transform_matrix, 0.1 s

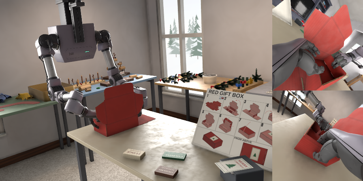R 470 -121 807, 4 27 -96, 5 96 27, 18, tips 16 33 122, 22 66 124, 5 66 123, -12 43 54, -28 40 51. L 476 80 836, -8 -98 -18, -99 10 -9, 45, tips 15 -17 124, 23 -77 126, 5 -77 125, -11 -40 66, -27 -38 60. Base. Camera 1822 -834 1366, -78 58 -23, 61 79 -9
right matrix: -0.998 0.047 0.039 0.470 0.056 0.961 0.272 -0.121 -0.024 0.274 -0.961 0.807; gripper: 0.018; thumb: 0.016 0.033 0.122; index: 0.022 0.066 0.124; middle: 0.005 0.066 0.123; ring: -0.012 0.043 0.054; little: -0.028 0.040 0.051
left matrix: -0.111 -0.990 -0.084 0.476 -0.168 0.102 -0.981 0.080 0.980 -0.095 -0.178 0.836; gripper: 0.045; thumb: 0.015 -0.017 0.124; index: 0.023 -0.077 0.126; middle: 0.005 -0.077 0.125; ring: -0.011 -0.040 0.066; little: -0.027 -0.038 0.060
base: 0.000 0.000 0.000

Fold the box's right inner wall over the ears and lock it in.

right matrix: -0.998 0.061 0.015 0.467 0.063 0.968 0.243 -0.118 0.000 0.244 -0.970 0.794; gripper: 0.002; thumb: 0.017 0.041 0.120; index: 0.022 0.061 0.123; middle: 0.005 0.063 0.123; ring: -0.012 0.042 0.057; little: -0.027 0.040 0.051
left matrix: -0.102 -0.991 -0.085 0.474 -0.168 0.101 -0.981 0.081 0.980 -0.086 -0.177 0.832; gripper: 0.044; thumb: 0.013 -0.017 0.124; middle: 0.005 -0.075 0.125; ring: -0.011 -0.040 0.067; little: -0.027 -0.037 0.060
